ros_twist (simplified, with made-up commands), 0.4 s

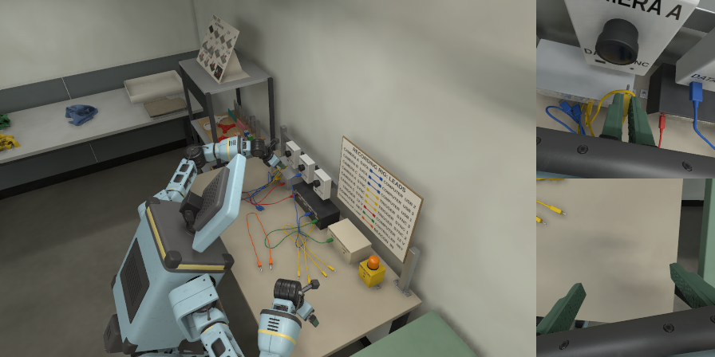R 385 -372 148, 33 9 -94, 26 -97 0, 110. L 712 389 168, 64 0 -77, -1 -100 0, 9. Base. Camera 12 -962 1310, 32 71 -63, 89 -44 -4

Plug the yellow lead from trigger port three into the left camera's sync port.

right_twist: {linear: {x: 0.000, y: 0.000, z: 0.000}, angular: {x: 0.00, y: 0.00, z: 0.00}}
right_gripper: {position: 0.110}
left_twist: {linear: {x: -0.007, y: 0.000, z: -0.003}, angular: {x: -0.01, y: 0.07, z: 0.00}}
left_gripper: {position: 0.000}
cmd_vel: {linear: {x: 0.000, y: 0.000}, angular: {z: 0.000}}
